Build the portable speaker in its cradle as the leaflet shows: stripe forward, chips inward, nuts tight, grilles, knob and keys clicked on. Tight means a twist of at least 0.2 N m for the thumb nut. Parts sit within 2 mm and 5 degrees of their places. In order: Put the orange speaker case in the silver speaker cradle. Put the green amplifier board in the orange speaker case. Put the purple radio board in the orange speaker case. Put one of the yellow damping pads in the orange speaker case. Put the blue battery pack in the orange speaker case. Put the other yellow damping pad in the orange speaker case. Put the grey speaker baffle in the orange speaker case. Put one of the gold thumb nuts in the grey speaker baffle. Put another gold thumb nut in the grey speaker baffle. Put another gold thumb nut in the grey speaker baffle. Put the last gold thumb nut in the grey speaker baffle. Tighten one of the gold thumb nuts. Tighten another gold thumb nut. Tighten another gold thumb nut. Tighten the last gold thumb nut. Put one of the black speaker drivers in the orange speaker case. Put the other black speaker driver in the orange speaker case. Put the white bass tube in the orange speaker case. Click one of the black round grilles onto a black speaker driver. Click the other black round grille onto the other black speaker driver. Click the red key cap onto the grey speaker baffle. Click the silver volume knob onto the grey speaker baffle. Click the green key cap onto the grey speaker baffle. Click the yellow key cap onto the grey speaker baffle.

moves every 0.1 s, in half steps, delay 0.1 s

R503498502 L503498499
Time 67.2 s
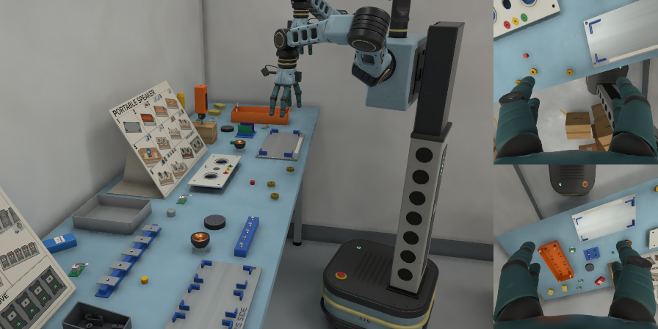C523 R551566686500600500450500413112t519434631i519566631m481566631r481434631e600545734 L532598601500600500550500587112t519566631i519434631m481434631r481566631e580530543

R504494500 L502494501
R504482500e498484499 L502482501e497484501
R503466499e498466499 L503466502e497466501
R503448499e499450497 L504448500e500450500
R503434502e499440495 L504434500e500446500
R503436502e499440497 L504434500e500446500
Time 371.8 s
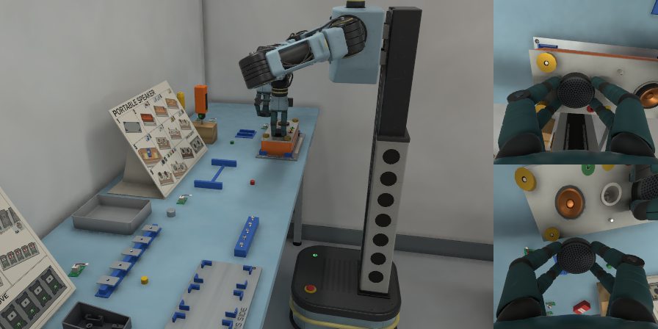C523 R518621674500600500462500408039t519473630i519528631m481529631r481473631e556565741 L529629639500600500512500599042t519529631i519470631m481470631r481529632e509560567

Ri501468487m501468488r501532487 Lm501503499r501498499
Ri501468487m501468488r501532487 Lt499499499i500502499m501502499r501498499
Ri501468487m501468488r501532487 Lt500499500i500501500m500501500r500499500
Ri501468487m501468488r501532487 Lt500501500i500499500m500499500r500501500
Ri501468487m501468488r501532487 Lt500503500i500497500m500497500r500503500
Ri501468487m501468488r501532487 Lt500505500i500495500m500495500r500505500
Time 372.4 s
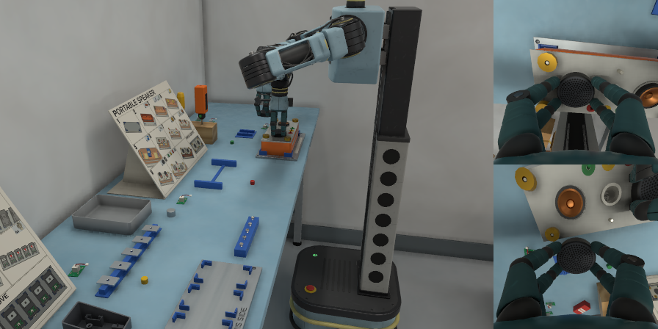C523 R518621674500600500462500408039t519473630i519528631m481529631r481473631e556565741 L529629639500600500512500599044t519530631i519469631m481469631r481531631e509560567

Ri501468487m501468488r501532487 Lt500507500i500493500m500493500r500506500
Ri501468487m502468488r502532487 Lt500505500i500496500m500496500
Ri502468487m502468488r502532487 Lt500502500r500502500
Ri502468487m502468488r502532487 L501496498
Ri502468487m502468488r502532487 L500474496
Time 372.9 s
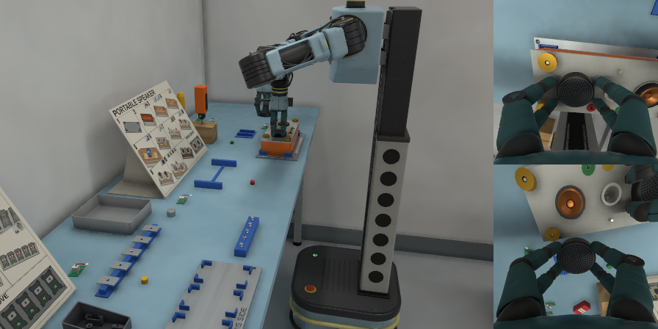C523 R518621674500600500462500408039t519473630i519528631m481529631r481473631e556565741 L529629639500600500512500599056t519536631i519464631m481464631r481536631e509560567

Ri502468487m502468488r502532487 L494454487
Ri502468487m502468488r502532487 L475450459499500497500
R505500499i502468487m502468488r502532487 L456460427
R521504496i502468487m502468488r502532487 L439476400499500495500
R539510493i502468487m502468488r502532487 L431488386500500493500
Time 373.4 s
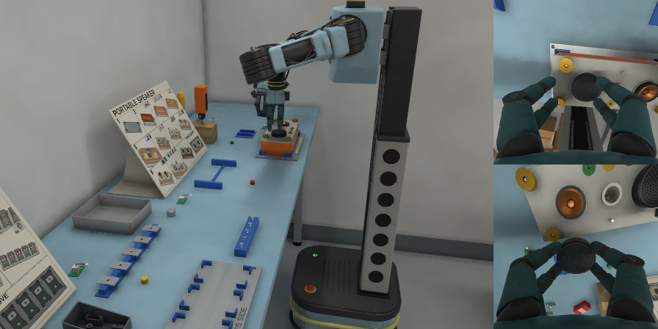C523 R518621675500600500462500408039t519473630i519528631m481529631r481473631e556565741 L525622632501600500512500599056t519536631i519464631m481464631r481536631e510556560

R552514491i502468487m502468488r502532487 L431496379498500492500
R556516492i502468487m502468488r502532487 L436498377497500493500
R543512495i502468487m502468488r502532487 L445498374497500493500
R524506498501498498500i502468487m502468488r502532487 L455498370497500493500
Ri502468487m502468488r502532487 L469498365497500493500
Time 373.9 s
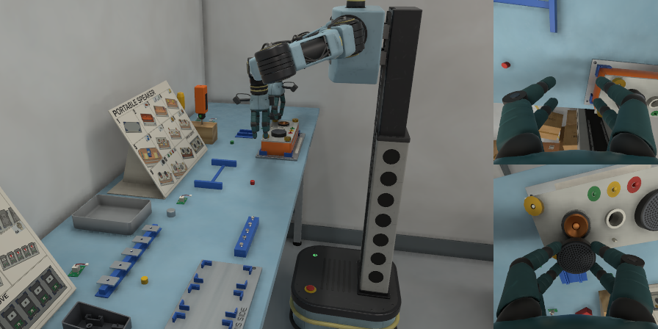C523 R527624673499600500462500408039t519473630i519528631m481529631r481473631e559567743 L511621607506600500512500599056t519536631i519464631m481464631r481536631e520550536

Ri502468487m502468488r502532487 L480500362497500493500
Ri502468487m502468488r502532487 L492508362497500493500
Ri502468487m502468488r502532487 L500520365497500493500
Ri502468487m502468488r502532487 L503544375499500495500
Ri502468487m502468488r502532487 L503566390499500495500
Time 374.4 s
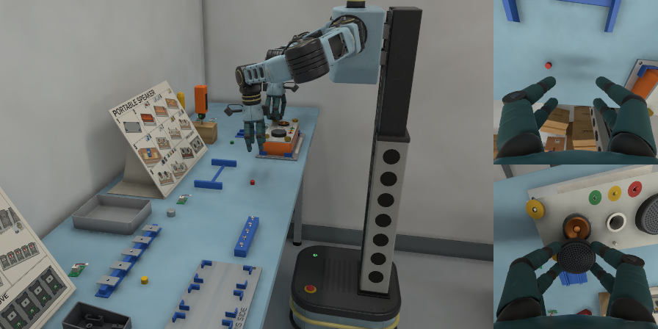C523 R528624673500600500463500407039t519473630i519528631m481529631r481473631e559567743 L508623580511599499512500599056t519536631i519464631m481464631r481536631e539546519

Ri502468487m502468488r502532487 L502578415
Ri502468487m502468488r502532487 L501574440
Ri502468487m502468488r502532487 L502552466498500499500
Ri502468487m502468488r502532487
Ri502468487m502468488r502532487
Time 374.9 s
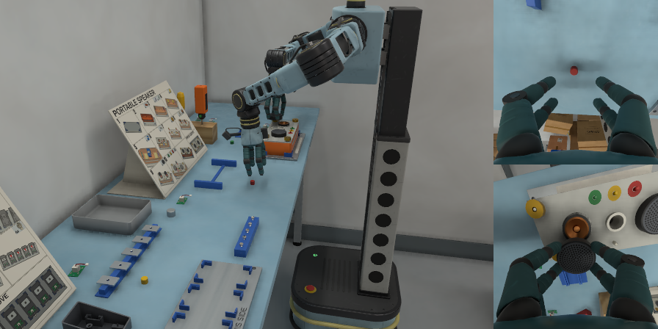C523 R528624673500600500463500407039t519473630i519528631m481529631r481473631e559567743 L508636566514599499512499599056t519536631i519464631m481464631r481536631e546546516

Ri502468487m502468488r502532487
Ri502468487m502468488r502532487
Ri502468487m502468488r502532487
Ri502468487m502468488r502532487
Ri502468487m502468488r502532487
R503500502i502468487m502468488r502532487
Ri502468487m502468488r502532487 L502498504
Ri502468487m502468488r502532487
Ri502468487m502468488r502532487
Ri502468487m502468488r502532487 L502498501
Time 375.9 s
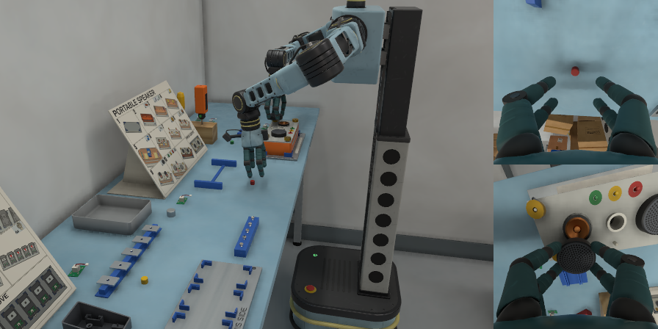C523 R528624673500600500463500407039t519473630i519528631m481529631r481473631e559567743 L508637565514599499512500599056t519536631i519464631m481464631r481536631e546546516

Ri502468487m502468488r502532487
Ri502468487m502468488r502532487
R511502497i502468487m502468488r502532487 Lt500488500i500512500m500512500r500488500
R525506489i502468487m502468488r502532487
R541510483i502468487m502468488r502532487 L503508499t500488500i500512500m500512500r500488500
R548514478i502468487m502468488r502532487 L507526497t500497499i500503499m500503499r500497499
R544512482i502468487m502468488r502532487 L508540498t500497499i500503499m500503499r500497499
